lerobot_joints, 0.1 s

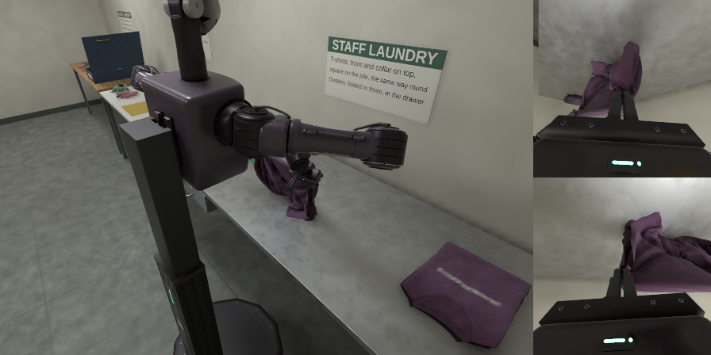R joints 83 50 -113 130 -46 -51 138, 418 -106 1036, 55 15 -82, -26 97 1, 4. L joints 77 90 -106 119 -30 8 58, 426 266 1045, 37 -53 -76, 82 57 0, 4. Torso joints 900. Base. Camera -318 -756 1693, 52 66 -54, 77 -64 -4
{"right_j1.pos": 82.8, "right_j2.pos": 49.5, "right_j3.pos": -112.5, "right_j4.pos": 130.1, "right_j5.pos": -46.2, "right_j6.pos": -50.6, "right_j7.pos": 138.0, "right_grip.pos": 4, "left_j1.pos": 76.9, "left_j2.pos": 90.4, "left_j3.pos": -105.7, "left_j4.pos": 118.8, "left_j5.pos": -29.8, "left_j6.pos": 8.0, "left_j7.pos": 58.2, "left_grip.pos": 4, "t1.pos": 899.5, "forward.pos": 0.0, "left.pos": 0.0, "turn_left.pos": 0.0}

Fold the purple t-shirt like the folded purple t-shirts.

{"right_j1.pos": 82.8, "right_j2.pos": 49.6, "right_j3.pos": -112.6, "right_j4.pos": 130.1, "right_j5.pos": -46.1, "right_j6.pos": -50.6, "right_j7.pos": 138.0, "right_grip.pos": 5, "left_j1.pos": 76.9, "left_j2.pos": 90.9, "left_j3.pos": -105.4, "left_j4.pos": 118.3, "left_j5.pos": -30.0, "left_j6.pos": 8.8, "left_j7.pos": 57.6, "left_grip.pos": 0, "t1.pos": 899.6, "forward.pos": 0.0, "left.pos": 0.0, "turn_left.pos": 0.0}
